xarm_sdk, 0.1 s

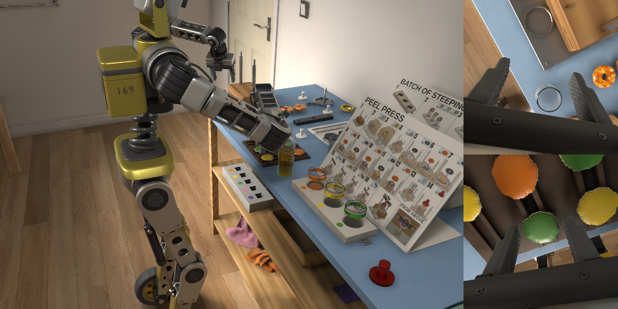R 391 -10 28, 0 0 -100, -19 -98 0, 52. L 383 367 170, 26 32 -91, 78 -62 0, 72. Base. Camera -163 -1164 716, 31 81 -49, 93 -35 0
right.set_servo_cartesian([390.6, -10.2, 28.1, 179.8, 0.1, -11.1])
right.set_gripper_position(404)
left.set_servo_cartesian([383.1, 366.7, 169.6, 179.9, -24.2, 51.7])
left.set_gripper_position(557)
base.move(0.0, 0.0, 0.0)

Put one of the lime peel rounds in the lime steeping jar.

right.set_servo_cartesian([390.3, -10.4, 21.2, 180.1, 0.0, -11.4])
right.set_gripper_position(393)
